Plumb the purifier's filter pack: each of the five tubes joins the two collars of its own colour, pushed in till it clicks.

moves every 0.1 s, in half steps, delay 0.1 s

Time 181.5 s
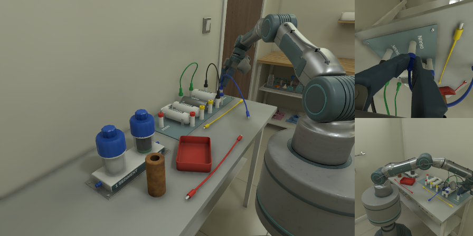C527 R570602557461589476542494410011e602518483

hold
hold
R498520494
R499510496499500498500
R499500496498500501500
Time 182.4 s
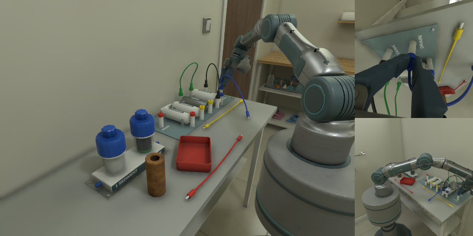C527 R569602557460588475542494410011e602517483

R500490497501500502514
hold
hold
hold
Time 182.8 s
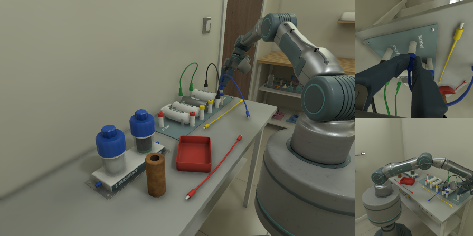C527 R569602557460588475542494410011e603516483

hold
hold
hold
hold
R504500499
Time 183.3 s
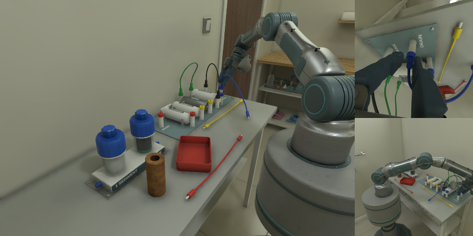C527 R570601557459588476543494410025e603516483

R510498500
R521492502500504497500
R536484502501506494500
R545482490502512489523
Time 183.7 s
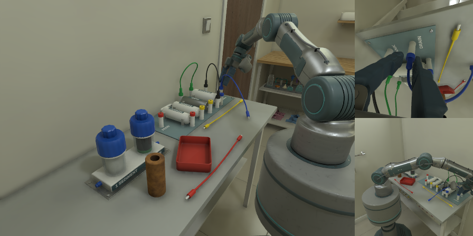C527 R573600558460588476541494409025e605515482

R546486467503518483500
R542492438502524479500
R539496410500528476500
R538502394497530475500
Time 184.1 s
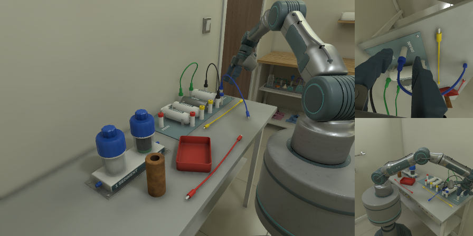C527 R582598551467593482527492404048e606497473

R537502390494530475500
R537504387491532474500
R537504387488532477500
R536504386485530479500
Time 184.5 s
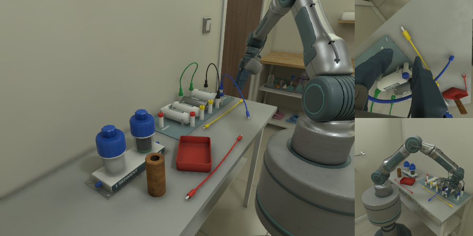C527 R589600529480597485503485401048e606481459

R534504387482530478500
R532506386479528481500
R531506385474528481500
R531504385471526484500
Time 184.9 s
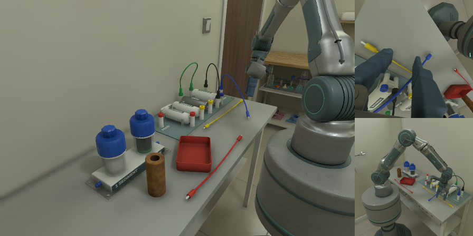C527 R596601506489597477480475405048e607474451

R530504387470524485500
R525504398470522485500
R518510416469520488500
R507512441473516490500
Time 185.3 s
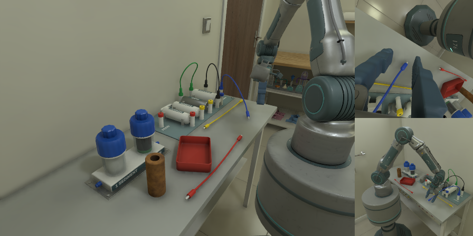C527 R602603485493592460461461417048e608472449

R499512468480510492500
R495508486487506495500
hold
R499500496
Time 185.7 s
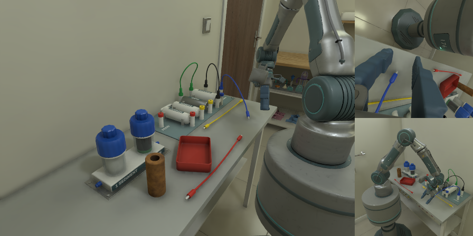C527 R602605479494586449453453425048e608476454

hold
hold
R495502503501504502479
R487506509503510500500
